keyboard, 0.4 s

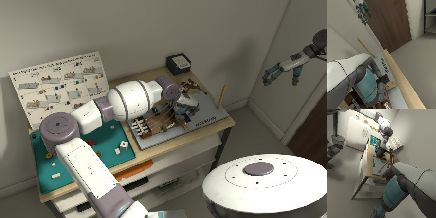R 605 793 903, -1 100 0, -100 -1 -1, 119, tips 21 -14 152, 30 130 154, 6 130 155. L 144 931 780, -1 100 -3, -89 -3 -46, 8, tips 24 -38 133, 26 -76 135, 9 -56 78. Base. Camera 1015, 3 75 67, 100 -4 0

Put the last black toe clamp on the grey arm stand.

L> f8 e1 x8
